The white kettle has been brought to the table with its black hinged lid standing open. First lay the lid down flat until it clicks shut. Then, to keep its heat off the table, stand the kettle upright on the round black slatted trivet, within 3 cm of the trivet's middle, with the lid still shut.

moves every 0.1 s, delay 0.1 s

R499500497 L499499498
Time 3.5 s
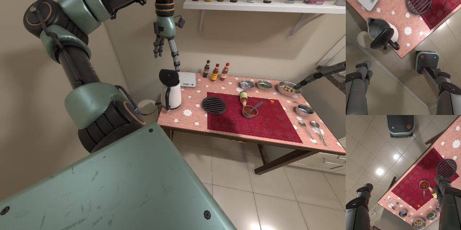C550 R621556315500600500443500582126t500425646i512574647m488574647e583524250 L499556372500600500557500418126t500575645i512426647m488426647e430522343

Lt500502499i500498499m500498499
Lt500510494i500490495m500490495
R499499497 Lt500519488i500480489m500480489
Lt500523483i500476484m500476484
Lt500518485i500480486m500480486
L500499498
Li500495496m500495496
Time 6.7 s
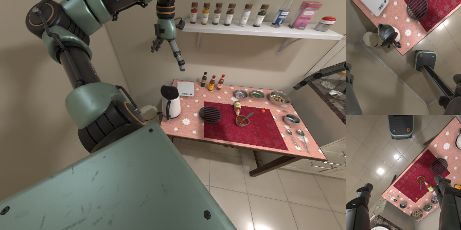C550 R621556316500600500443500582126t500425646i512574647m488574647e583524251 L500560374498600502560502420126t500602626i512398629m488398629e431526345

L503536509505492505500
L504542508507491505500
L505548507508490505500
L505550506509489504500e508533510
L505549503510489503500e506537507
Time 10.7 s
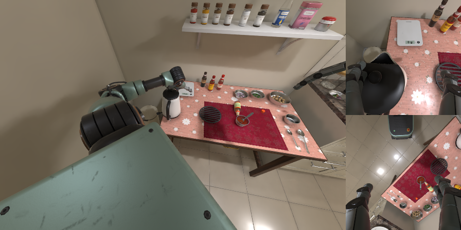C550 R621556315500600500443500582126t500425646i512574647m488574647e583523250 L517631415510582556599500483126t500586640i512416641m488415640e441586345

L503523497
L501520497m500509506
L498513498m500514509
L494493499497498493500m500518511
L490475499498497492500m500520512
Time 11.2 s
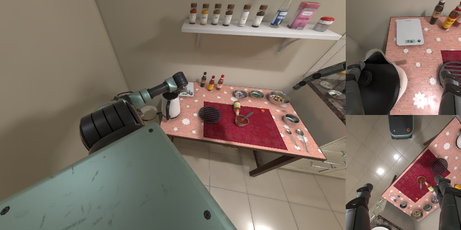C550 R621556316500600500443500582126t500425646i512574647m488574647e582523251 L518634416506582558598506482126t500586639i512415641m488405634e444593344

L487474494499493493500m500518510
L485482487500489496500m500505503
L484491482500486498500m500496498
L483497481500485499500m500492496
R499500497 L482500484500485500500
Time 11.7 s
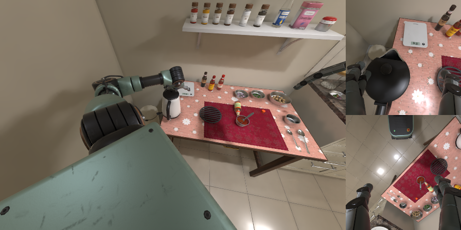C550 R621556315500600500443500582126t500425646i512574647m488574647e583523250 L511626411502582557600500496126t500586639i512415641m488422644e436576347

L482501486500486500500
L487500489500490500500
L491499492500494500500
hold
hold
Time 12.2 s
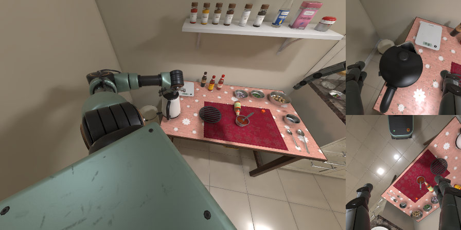C550 R621556316500600500443500582126t500425646i512574647m488574647e583523250 L504627405490582557598500518126t500585639i512415641m488416641e434569348

hold
R499500496
L498499499t500499500i500502501m500501500
L497505501t500496502i500505502m500504502
L497512504t500498501i500503501m500502501
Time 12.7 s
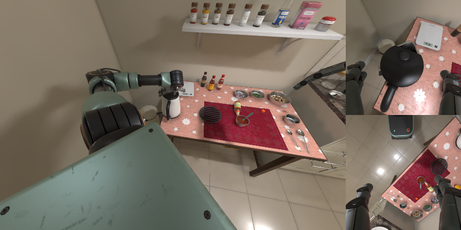C550 R621556315500600500443500582126t500425646i512574647m488574647e583523250 L504628405490582556598500518126t500584640i512417641m488417641e434570348

L496518507t500496502i500504502m500503502
L496522509500499500500t500500501i500501502
L497519507t500492505i500509505m500510505
L498512504500500500500t500491504i500511504m500511504
L498505501t500489504i500514503m500511503
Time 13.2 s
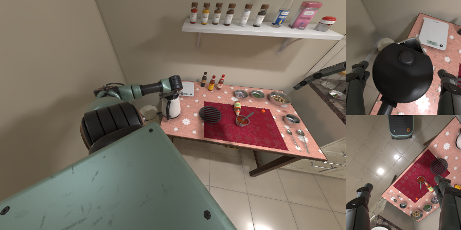C550 R621556315500600500443500582126t500425646i512574647m488574647e583523250 L502638410490582556598500518126t500577644i512425646m488426645e436585343

Lt500492501i500511501m500511501
Li500512500m500513500
Lt500497500i500505500m500510500
Lt500492500i500498500m500499500
Lt500491502i500504501m500505501
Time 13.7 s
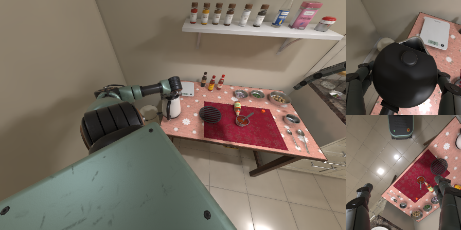C550 R621556315500600500443500582126t500425646i512574647m488574647e583523250 L502639410490582556598500518115t500570645i512437646m488438646e436585343

Lt500480504i500517502m500517502
Lt500469504i500529502m500530502
L499496498t500465504i500531502m500533502
L499489498t500463502i500532501m500534501
L500480498
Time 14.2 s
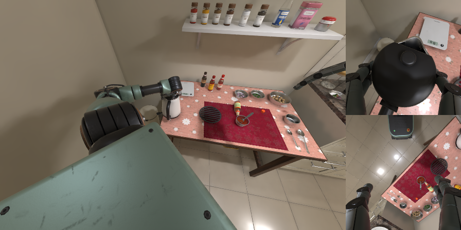C550 R621556315500600500443500582126t500425646i512574647m488574647e583523250 L502639409490583555598500518111t500566646i512438647m488438647e436584343

L503467498501501500500t500463501
L508461496501504500500
L520464493501509500500
L532478492500514500500
L540489492500517500500
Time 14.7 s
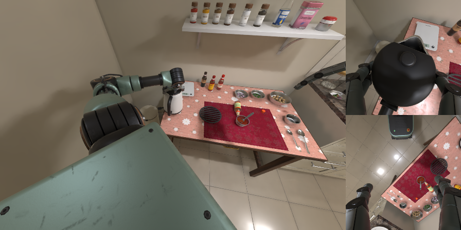C550 R621556315500600500443500582126t500425646i512574647m488574647e583523250 L511625408497582557600500505111t500566646i512437647m488438647e438581346

L540495494500518500500
L540496494500518500500
L540495493500518499500
L539495491501518499500
L539494491501518500500
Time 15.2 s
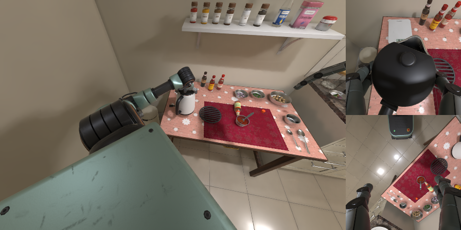C550 R621556315500600499443500582126t500425646i512574647m488574647e582523249 L531626406514582555597500476111t500566646i512437647m488438647e452598341

L539495492500518500500
L540495494500518500500
L539495494500517499500
L539494493501517499500
L539494493501518500500
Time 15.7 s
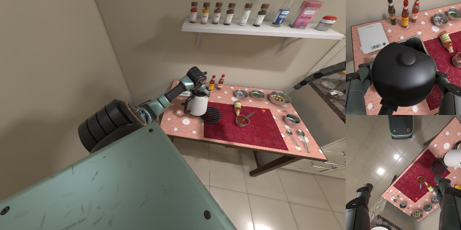C550 R621556315500600499443500582126t500425646i512574647m488574647e582523249 L555627404533582546582500442111t500566646i512437647m488438647e474609336

L539494493500518500500
L540494493500518499500
L538494493500517499500
L533494494500515500500
L527493494501513500500
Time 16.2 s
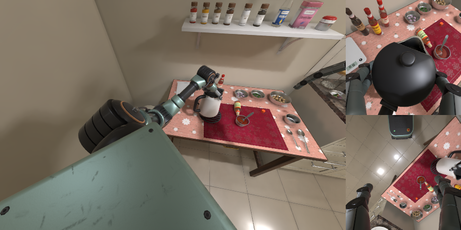C550 R621556315500600499443500582126t500425646i512574647m488574647e582523249 L575627402545582534561499421111t500566646i512437647m488438647e489609335

L519493495501509499500
L511493496500505499500
L505493497500503500500
L503493497501503500500
hold
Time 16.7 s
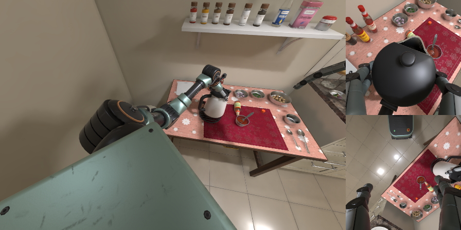C550 R621556315500600499443500582126t500425646i512574647m488574647e582523249 L583627401550582528550500413111t500566646i512437647m488438647e498606335

L500494497500500500500
L499493497
hold
hold
hold
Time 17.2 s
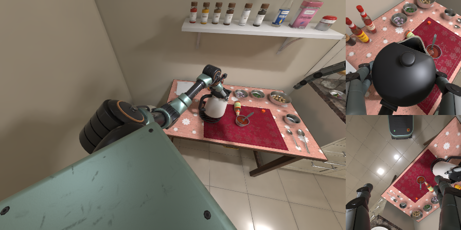C550 R621556315500600499443500582126t500425646i512574647m488574647e582523249 L584627401550582528550499413111t500566646i512437647m488438647e498606335

L498493497
L498493496
hold
hold
L499493497
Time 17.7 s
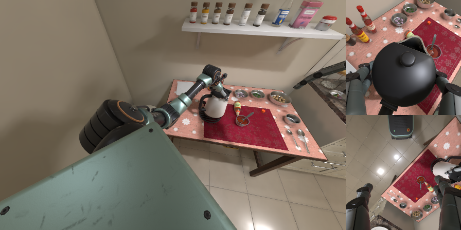C550 R621556315500600499443500582126t500425646i512574647m488574647e582523249 L584627401550582528550499413111t500566646i512437647m488438647e498606335

hold
L498496497500500502500
L496500498500500504500
L497504499500500504500
L497507498501500503500
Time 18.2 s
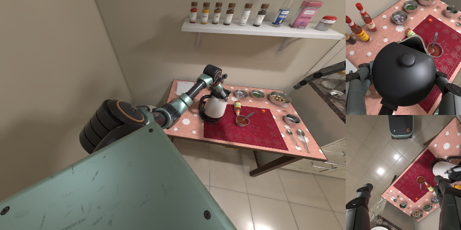C550 R621556315500600499443500582126t500425646i512574647m488574647e582523249 L583629401547584528550501413111t500566646i512437647m488438647e499605335

L498508497
L498508497
L498503497
hold
L498499497
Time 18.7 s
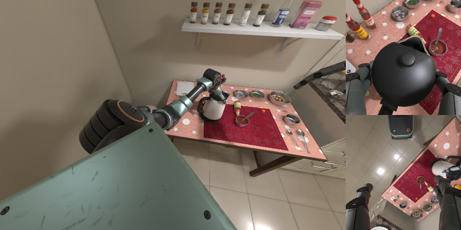C550 R621556315500600500443500582126t500425646i512574647m488574647e582523250 L583634402546584528550502413111t500566646i512437647m488438647e499607333

hold
hold
L500501497t500482503i500516502m500517502
L500500497t500501500i500501500m500501500
Lt500501500i500499500m500499500
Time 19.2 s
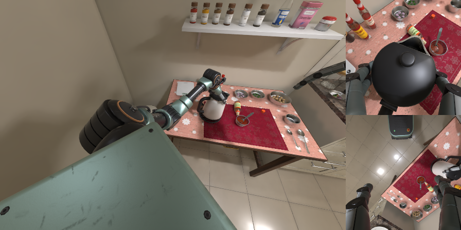C550 R621556315500600500443500582126t500425646i512574647m488574647e582523250 L584634402546584528550502413112t500566646i512437647m488437647e500606334

L499498497t500502500i500498500m500498500
L496493495t500503500i500497500m500497500
L492486493500500500500t500507500i500493501m500492501
L487477491t500511497i500484496m500483496
L483470489t500517492i500480491m500481492
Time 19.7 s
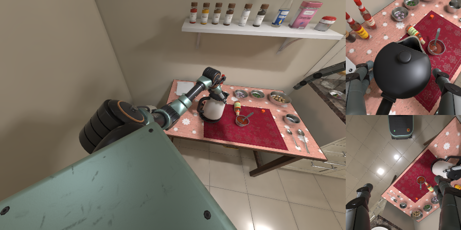C550 R621556315500600500443500582126t500425646i512574647m488574647e582523250 L581630401546584528550502413126t500573645i512428646m488429647e498607334

L481466488t500513493i500487493m500488493
L481464487i500494496
L483468488
L486472490
L490481493
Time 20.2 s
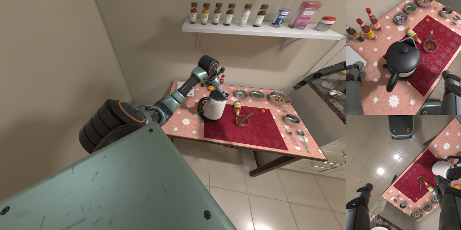C550 R621556316500600500443500582126t500425646i512574647m488574647e582523250 L572613395546584528550502413126t500588638i512413639m488414639e490605339

L494487495
L497494497
Re501505501
hold
hold
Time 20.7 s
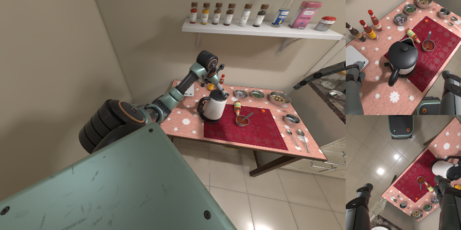C550 R621556315500600500443500582126t500425646i512574647m488574647e582523250 L570609394546584528550502413126t500588638i512414639m488414639e488604341

hold
hold
hold
L500500499
hold
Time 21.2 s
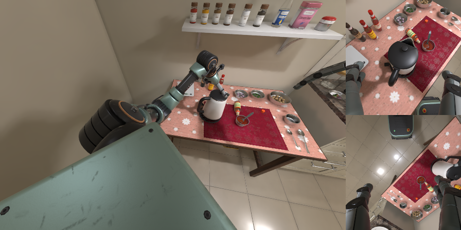C550 R621556315500600500443500582126t500425646i512574647m488574647e582524250 L570609394546584528550502413126t500588638i512414639m488414639e488604341

hold
hold
hold
hold
hold
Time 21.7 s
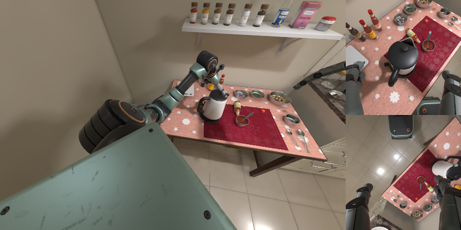C550 R621556315500600500443500582126t500425646i512574647m488574647e582524250 L570609394546584528550502413126t500588638i512414639m488414639e488604340

hold
hold
hold
hold
hold
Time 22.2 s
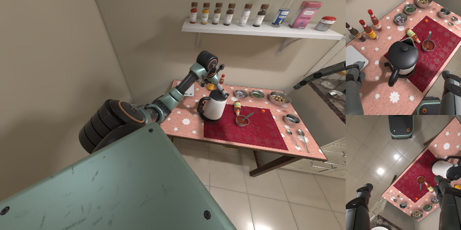C550 R621556315500600500443500582126t500425646i512574647m488574647e582524250 L570609394546584528550502413126t500588638i512414639m488414639e488604340

done
